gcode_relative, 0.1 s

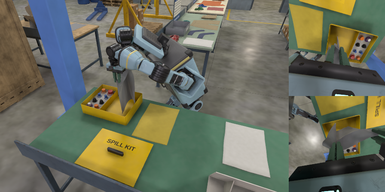R 416 21 396, 0 0 -100, 70 72 0, 2. L 521 117 348, 0 1 -100, 71 -71 -1, 16. Base. Camera 753 1164 996, -30 -75 -59, -92 38 -1

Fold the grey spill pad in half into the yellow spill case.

T1 G91 G1 X0.0 Y0.0 Z0.0 A0.0 B0.0 C0.0 S1.1
